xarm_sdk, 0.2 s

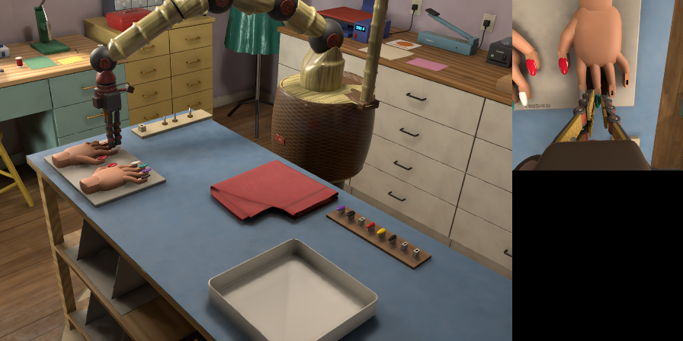R 787 -134 853, 0 0 -100, 18 -98 0, 13. Camera 1233 1491 1661, -47 -74 -49, -85 52 3
arm.set_servo_cartesian([787.2, -134.4, 853.2, -180.0, 0.2, 10.5])
arm.set_gripper_position(82)

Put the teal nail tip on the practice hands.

arm.set_servo_cartesian([787.0, -134.1, 849.9, -180.0, 0.2, 10.4])
arm.set_gripper_position(52)
